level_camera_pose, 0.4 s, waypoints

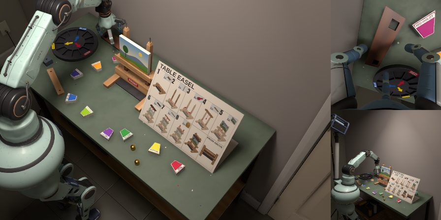R -289 1227 1356, 5 100 8, -73 9 -67, 94, tips 0 -55 147, 48 28 147, -48 28 147. Base. Camera 1304, 0 81 58, 100 0 0
R428807589505600508427509433094t500500500i500500500m500500500 B500500500

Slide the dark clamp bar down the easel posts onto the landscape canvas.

R430812591501600505432504427095i501500500
